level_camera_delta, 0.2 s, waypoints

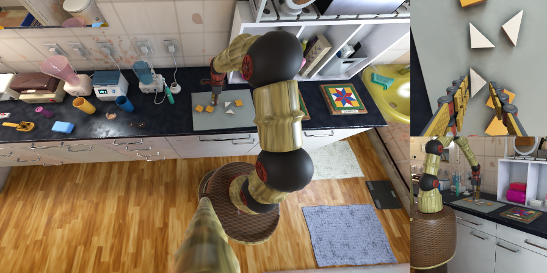R 67 761 546, 0 100 0, 0 0 -100, 38. Camera 812, 0 93 36, 100 0 0

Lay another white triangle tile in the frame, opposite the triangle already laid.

R502501499
